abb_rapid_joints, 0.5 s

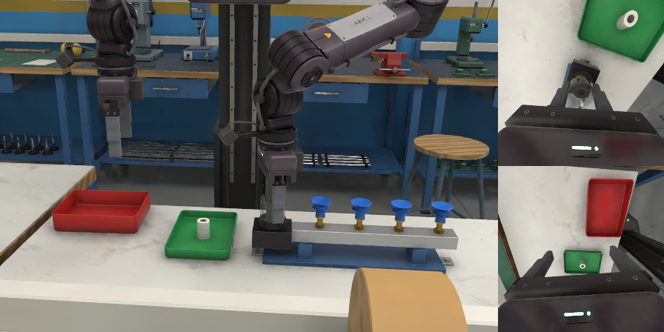R joints 87 46 -112 111 -68 -10 55, 405 -187 201, 0 0 -100, -99 -14 0, 110. L joints 51 26 -80 80 -74 -33 59, 438 97 89, 0 0 -100, -97 -23 0, 44. Torso joints 931. Base. Camera 1301 106 475, -94 -6 -33, -7 100 1
T_ROB_R: MoveAbsJ [87.0,46.1,-111.5,110.8,-68.4,-10.4,55.3], vmax, fine, tool0;
T_ROB_R: g_MoveTo 110.0;
T_ROB_L: MoveAbsJ [51.2,26.1,-80.0,80.0,-73.9,-32.5,59.2], vmax, fine, tool0;
T_ROB_L: g_MoveTo 44.5;
Set_torso [930.8];
Set_base [0.0,0.0,0.0];

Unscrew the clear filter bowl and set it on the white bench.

T_ROB_R: MoveAbsJ [86.9,46.0,-111.5,110.5,-68.3,-10.3,55.2], vmax, fine, tool0;
T_ROB_L: MoveAbsJ [45.6,24.5,-71.4,78.3,-77.3,-38.1,118.4], vmax, fine, tool0;
T_ROB_L: g_MoveTo 33.5;
Set_base [0.1,0.0,0.0];
